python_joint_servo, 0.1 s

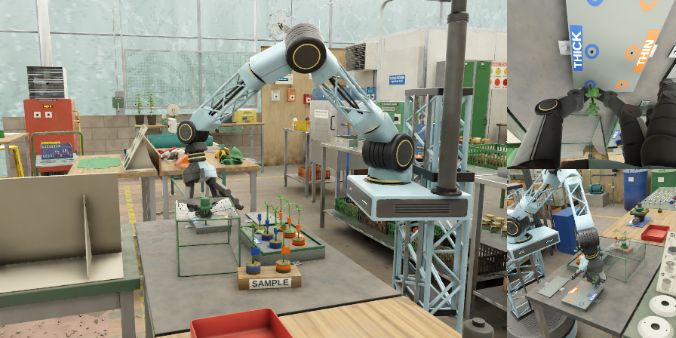R joints -36 45 -46 101 45 64 133, 697 85 62, -14 16 -98, -95 -29 9, 0, tips 0 -13 175, 30 118 163, 0 11 178, -30 116 163. Torso joints 468. Base. Camera 549 1517 451, -1 -99 -16, -100 1 -1
arm.servo_j([-0.629, 0.789, -0.808, 1.756, 0.793, 1.114, 2.320])
arm.gripper.move(0.000)
arm.move_thumb(0.000, -0.013, 0.175)
arm.move_index(0.030, 0.118, 0.163)
arm.move_middle(0.000, 0.011, 0.178)
arm.move_ring(-0.030, 0.116, 0.163)
torso.move(0.468)
base.move(0.000, 0.000, 0.000)

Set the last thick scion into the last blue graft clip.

arm.servo_j([-0.658, 0.741, -0.834, 1.760, 0.756, 1.145, 2.353])
arm.move_thumb(0.000, -0.011, 0.174)
arm.move_index(0.030, 0.113, 0.166)
arm.move_middle(0.000, 0.008, 0.177)
arm.move_ring(-0.030, 0.110, 0.169)
